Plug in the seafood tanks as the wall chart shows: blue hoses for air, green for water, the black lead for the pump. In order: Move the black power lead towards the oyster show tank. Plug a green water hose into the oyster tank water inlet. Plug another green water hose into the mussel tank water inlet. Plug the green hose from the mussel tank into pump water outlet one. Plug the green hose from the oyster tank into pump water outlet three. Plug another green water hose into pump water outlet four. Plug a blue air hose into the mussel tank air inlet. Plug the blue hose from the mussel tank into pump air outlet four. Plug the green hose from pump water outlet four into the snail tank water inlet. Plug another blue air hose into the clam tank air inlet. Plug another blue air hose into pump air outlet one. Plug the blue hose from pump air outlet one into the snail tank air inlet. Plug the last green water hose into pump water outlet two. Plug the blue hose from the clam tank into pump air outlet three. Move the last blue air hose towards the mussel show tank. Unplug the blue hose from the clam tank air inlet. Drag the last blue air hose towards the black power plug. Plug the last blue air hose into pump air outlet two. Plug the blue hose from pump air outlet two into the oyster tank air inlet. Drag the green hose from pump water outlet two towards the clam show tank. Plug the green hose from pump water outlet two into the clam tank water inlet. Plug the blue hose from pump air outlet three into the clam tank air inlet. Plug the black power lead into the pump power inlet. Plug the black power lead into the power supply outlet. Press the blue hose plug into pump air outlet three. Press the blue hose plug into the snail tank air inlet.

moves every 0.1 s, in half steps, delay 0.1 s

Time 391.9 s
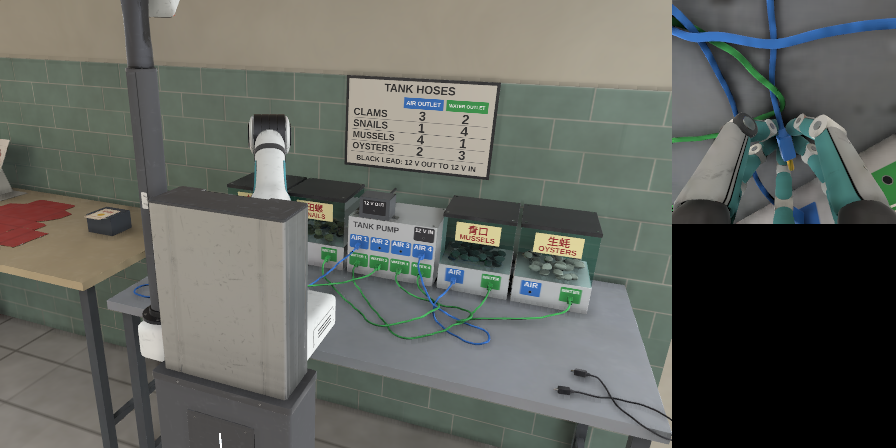C520 R453687653500600500547500588011t500484646i514496646m507509645r492510645l488496645e462561573

Rt500512493m489486488r512485488l515506490
Rt500507497i489504494m494492494r508491494l509503495
R501496498t500498503i502500503m503504503r499503503l496499504
Rt500499501i500501500m501501501r501500500l498500501
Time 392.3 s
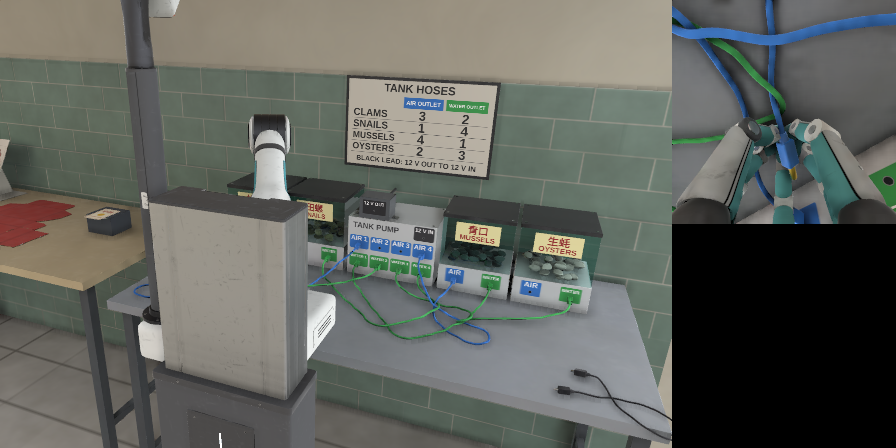C520 R453687653500600500547500588002t500489644i509496644m504506643r494507644l491497643e462561573

Rt500506496i490504494m494492495r507492494l508503495
Rt500496500i504499500m503505501r498504500l495499501
Rt500492501i508498501m506508502r495508501l491497502
Rt500489501i512497501m508511501r493510501l488496502
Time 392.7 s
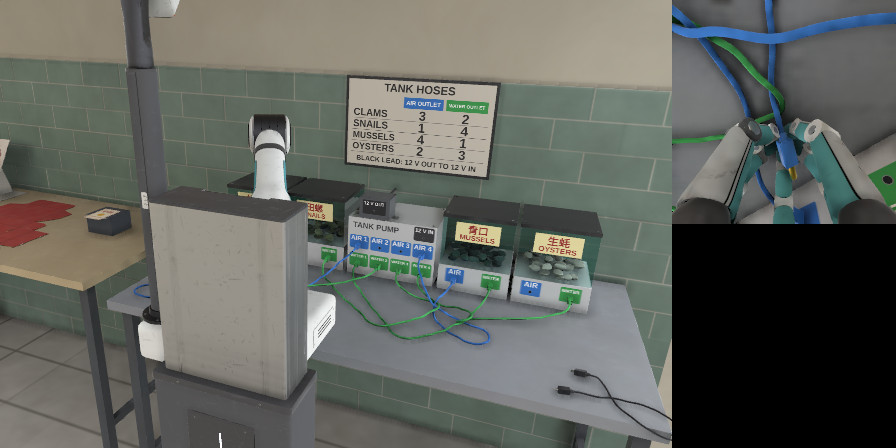C520 R453687654500600500547500588006t500488645i511496645m506508645r493509645l490496644e462561573

Rt500488501i511497501m507510501r493509501l489497501
Rt500490501l492498501
Rt500492501l494498501
Rt500495500i502499500l496498501
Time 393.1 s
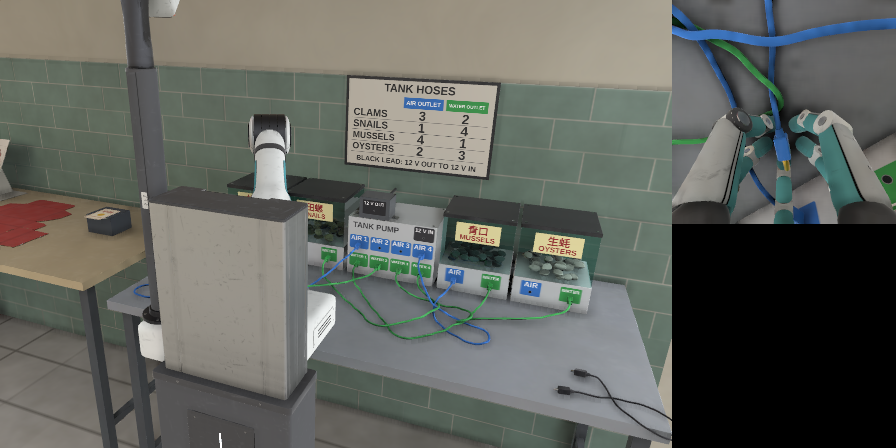C520 R453687654500600500547500588033t500475646i523493646m514519646r486519646l477493646e462561573

hold
R500494497t500494500i504499500m502503500r498503500l494498500
R500484497t500491500i507498500m504506500r496506500l490496500
R496470499500502500500t500490500i507498500m505506500r496506500l489496500
